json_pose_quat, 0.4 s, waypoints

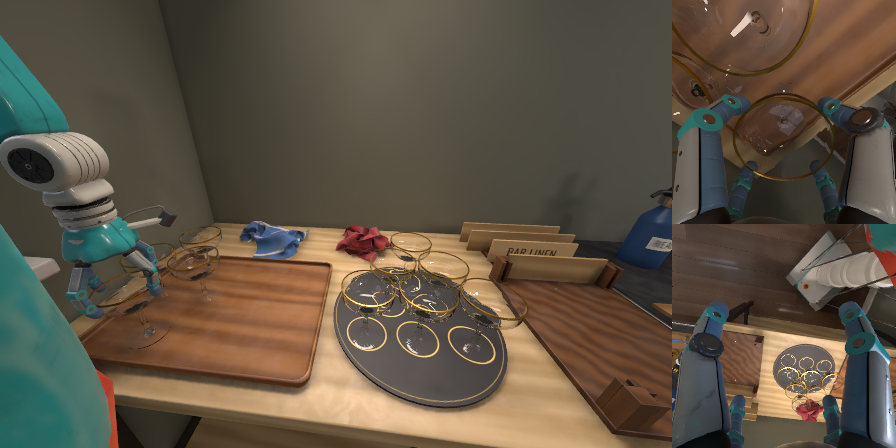R 318 -162 439, 0 0 -100, 0 100 0, 126, tips 0 -73 123, 72 0 123, 0 72 123, -72 0 123. L 129 532 118, 1 1 -100, 61 -80 -1, 88, tips 0 51 123, 50 0 123, 0 -51 123, -50 0 124. Head 42 25. Camera 144 62 380, 67 61 -42, 67 -74 0
{"right": {"position": [0.318, -0.162, 0.439], "rotation": [0.001, 0.001, 1.000, -0.001], "gripper": 0.126, "thumb": [0.000, -0.073, 0.123], "index": [0.072, 0.000, 0.123], "middle": [0.000, 0.072, 0.123], "ring": [-0.072, 0.000, 0.123]}, "left": {"position": [0.129, 0.532, 0.118], "rotation": [0.005, -0.948, -0.319, -0.005], "gripper": 0.088, "thumb": [0.000, 0.051, 0.123], "index": [0.050, 0.000, 0.123], "middle": [0.000, -0.051, 0.123], "ring": [-0.050, 0.000, 0.124]}, "head": [0.732, 0.436]}

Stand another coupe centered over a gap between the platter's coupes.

{"left": {"position": [0.128, 0.531, 0.129], "gripper": 0.071, "thumb": [0.000, 0.044, 0.123], "index": [0.038, 0.000, 0.123], "middle": [0.000, -0.040, 0.123], "ring": [-0.039, 0.000, 0.123]}}
